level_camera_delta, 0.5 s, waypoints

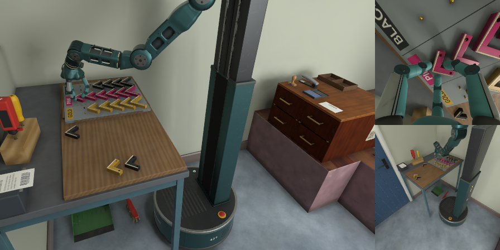R -493 573 1080, 0 100 0, 82 0 -58, 29, tips 0 -23 152, 21 12 152, -19 11 152. Base. Camera 1487, 4 55 84, 100 -6 0

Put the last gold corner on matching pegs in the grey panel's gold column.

R601483332500500500503t500499500i501500500m498501500 B500500500
